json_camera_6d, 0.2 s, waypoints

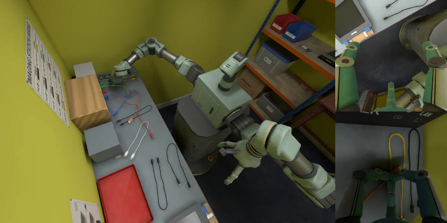R -428 -236 1216, -49 16 85, 24 -92 32, 3, tips 0 -10 131, 7 4 130, -10 6 131. L 262 202 605, -9 56 82, -50 -74 45, 142, tips 0 82 147, 71 -41 147, -71 -41 147. Base. Camera 1714, 9 -56 -82
{"right": {"position": [-0.428, -0.236, 1.216], "rotation": [-0.834, -0.366, -0.413, 0.245, -0.916, 0.317], "gripper": 0.003, "thumb": [0.000, -0.010, 0.131], "index": [0.007, 0.004, 0.130], "middle": [-0.010, 0.006, 0.131]}, "left": {"position": [0.262, 0.202, 0.605], "rotation": [-0.864, 0.367, -0.344, -0.495, -0.740, 0.455], "gripper": 0.142, "thumb": [0.000, 0.082, 0.147], "index": [0.071, -0.041, 0.147], "middle": [-0.071, -0.041, 0.147]}, "base": [0.000, 0.000, 0.000]}

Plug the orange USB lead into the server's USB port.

{"right": {"position": [-0.427, -0.243, 1.206], "rotation": [-0.833, -0.367, -0.415, 0.245, -0.916, 0.318], "gripper": 0.000, "thumb": [0.000, -0.009, 0.130], "index": [0.006, 0.003, 0.129], "middle": [-0.008, 0.004, 0.130]}, "left": {"position": [0.262, 0.202, 0.605], "rotation": [-0.864, 0.367, -0.344, -0.495, -0.740, 0.455], "gripper": 0.142, "thumb": [0.000, 0.082, 0.147], "index": [0.071, -0.041, 0.147], "middle": [-0.071, -0.041, 0.147]}, "base": [0.000, 0.000, 0.000]}
